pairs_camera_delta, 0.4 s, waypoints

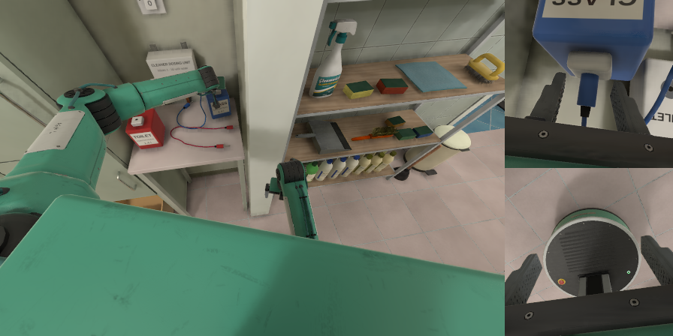R 121 122 739, 0 52 85, 98 15 -9, 110. L -180 -394 856, -6 -31 95, -100 6 -5, 50. Base. Camera 1575, 0 -52 -85

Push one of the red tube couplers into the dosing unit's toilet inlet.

R: position x=+0 y=+0 z=+1 | L: position x=+1 y=+5 z=-6 rotation rx=-2.5 ry=+1.8 rz=-4.4 | base forward=+0 left=+0 turn_left=+0.0
